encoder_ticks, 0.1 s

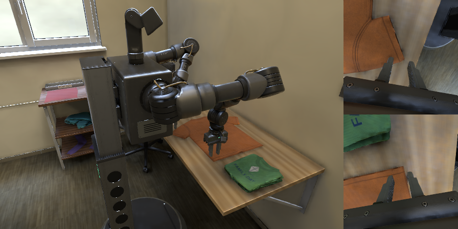R joints 99 12 -126 125 -56 -12 107, 379 -133 47, 0 0 -100, -100 0 0, 32. L joints 103 7 -143 144 -44 -29 -62, 287 187 47, 0 0 -100, -100 0 0, 34. Torso joints 680. Base. Camera -176 -863 723, 36 82 -45, 91 -41 -1
3170,2185,611,3469,1407,1915,3264,32,3219,2124,416,3683,1553,1718,1340,34,680,0,0,2048

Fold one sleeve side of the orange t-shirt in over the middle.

3170,2185,611,3469,1407,1916,3263,32,3219,2122,417,3682,1552,1718,1341,34,680,0,0,2048
